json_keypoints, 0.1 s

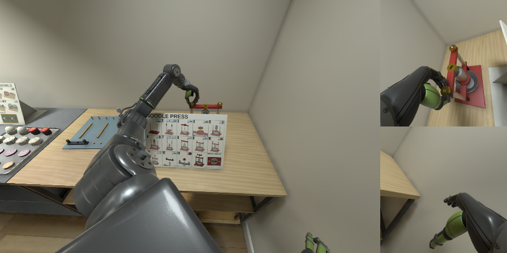R 367 -134 72, 58 0 -81, 81 -1 58, 96, tips 15 -12 123, 21 106 124, 4 106 125, -13 107 122, -28 104 102. L 487 569 239, -1 0 -100, -100 8 1, 19, tips 18 -31 124, 23 -65 125, 6 -66 125, -10 -40 62, -21 -40 55. Base. Head 51 43. Camera 72 67 646, 46 57 -68, 78 -63 0
{"right": {"points": [296.9, -133.6, 169.2, 319.9, -133.1, 38.0, 414.0, -134.8, 105.7], "thumb": [14.9, -12.1, 123.0], "index": [21.1, 105.7, 124.2], "middle": [3.9, 106.4, 125.3], "ring": [-12.5, 106.7, 121.6], "little": [-28.1, 104.4, 102.2]}, "left": {"points": [488.3, 568.8, 358.9, 467.9, 570.7, 239.1, 506.9, 567.4, 238.8], "thumb": [18.5, -31.2, 123.5], "index": [23.3, -64.6, 124.6], "middle": [6.0, -66.1, 124.6], "ring": [-9.7, -40.4, 61.7], "little": [-20.8, -39.8, 55.4]}, "base": [0.0, 0.0, 0.000], "head": [0.895, 0.742]}

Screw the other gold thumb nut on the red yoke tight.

{"right": {"points": [297.7, -133.7, 169.1, 320.6, -133.2, 37.8, 414.8, -134.9, 105.5], "thumb": [14.9, -12.0, 123.1], "index": [21.1, 105.6, 124.3], "ring": [-12.6, 106.7, 121.6]}, "left": {"points": [490.0, 569.8, 359.4, 478.8, 575.9, 239.4, 500.8, 563.3, 239.4], "thumb": [18.0, -32.6, 123.1], "index": [23.3, -64.0, 124.6], "middle": [6.0, -65.6, 124.6], "ring": [-9.7, -40.4, 63.2], "little": [-20.8, -39.5, 56.9]}, "base": [0.1, 0.0, 0.000], "head": [0.892, 0.741]}
